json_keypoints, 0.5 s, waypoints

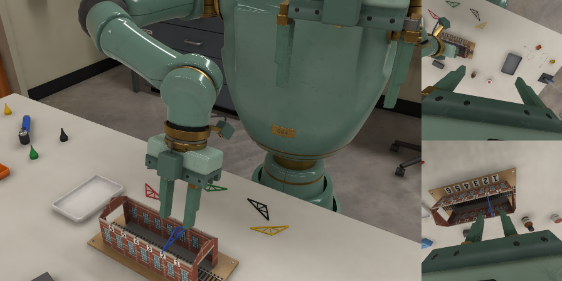R 573 -41 113, 26 -1 -97, 10 100 1, 36. L 542 161 366, 0 0 -100, 0 100 0, 110. Camera 984 230 550, -76 -39 -52, -46 89 0
{"right": {"points": [542.1, -39.5, 228.8, 570.0, -68.9, 112.4, 575.5, -13.2, 113.1]}, "left": {"points": [542.6, 160.9, 485.6, 542.5, 225.9, 365.6, 542.4, 95.9, 365.6]}}

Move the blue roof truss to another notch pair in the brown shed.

{"right": {"points": [543.9, -39.2, 221.7, 573.4, -58.4, 105.7, 576.8, -24.7, 106.0]}, "left": {"points": [542.5, 160.9, 485.5, 542.4, 225.9, 365.5, 542.4, 95.9, 365.5]}}
